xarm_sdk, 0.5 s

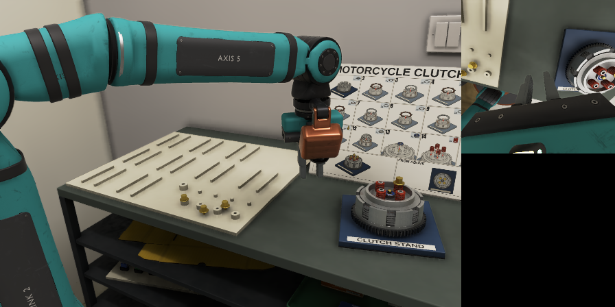R 450 -320 970, 0 -1 -100, 36 -93 1, 23. Camera -292 -443 1312, 86 35 -37, 35 -94 -6
arm.set_servo_cartesian([450.5, -320.0, 969.8, 179.6, 0.4, 21.1])
arm.set_gripper_position(176)

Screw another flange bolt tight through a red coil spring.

arm.set_servo_cartesian([428.9, -185.6, 946.6, 179.9, 0.2, 45.2])
